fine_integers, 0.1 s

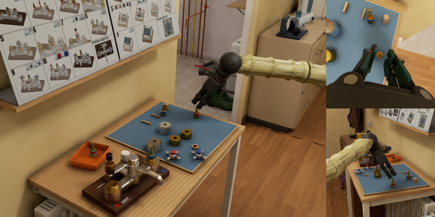R 727 -599 97, 47 -18 -86, -35 -94 0, 30. Base. Camera 577 797 781, 19 -87 -46, -97 -23 3
72681,-59916,9656,28991,-5218,7819,2966,0,0,0

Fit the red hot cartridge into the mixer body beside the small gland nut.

73509,-60564,7980,29000,-5223,7822,2965,5,0,4
